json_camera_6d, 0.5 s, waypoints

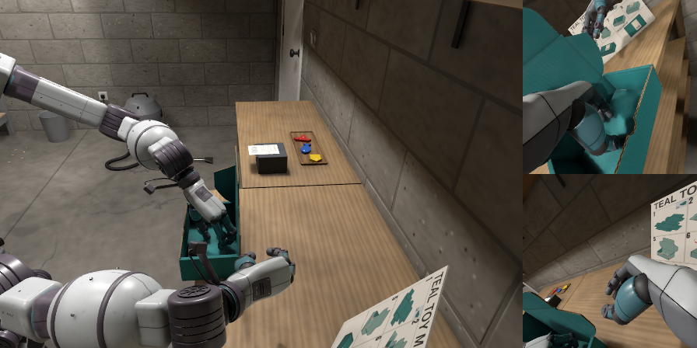R 0 177 766, -9 -6 99, 100 -3 9, 22, tips 21 37 153, 30 79 155, 6 80 155. L -132 182 1020, 12 84 53, -80 -24 55, 41, tips 22 -27 153, 30 -89 155, 6 -88 154. Base. Camera 1568, 1 -86 -51
{"right": {"position": [0.000, 0.177, 0.766], "rotation": [-0.028, -0.997, -0.065, 0.996, -0.033, 0.087], "gripper": 0.022, "thumb": [0.021, 0.037, 0.153], "index": [0.030, 0.079, 0.155], "middle": [0.006, 0.080, 0.155]}, "left": {"position": [-0.132, 0.182, 1.020], "rotation": [-0.584, 0.490, -0.647, -0.803, -0.235, 0.548], "gripper": 0.041, "thumb": [0.022, -0.027, 0.153], "index": [0.030, -0.089, 0.155], "middle": [0.006, -0.088, 0.154]}, "base": [0.000, 0.000, 0.000]}

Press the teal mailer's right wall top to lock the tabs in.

{"right": {"position": [-0.085, 0.199, 0.745], "rotation": [-0.162, -0.979, 0.123, 0.969, -0.134, 0.209], "gripper": 0.022, "thumb": [0.021, 0.036, 0.154], "index": [0.030, 0.079, 0.155], "middle": [0.006, 0.080, 0.154]}, "left": {"position": [-0.132, 0.190, 1.025], "rotation": [-0.578, 0.491, -0.652, -0.807, -0.225, 0.546], "gripper": 0.042, "thumb": [0.026, -0.026, 0.154], "index": [0.030, -0.089, 0.154], "middle": [0.006, -0.089, 0.154]}, "base": [0.000, 0.000, 0.000]}
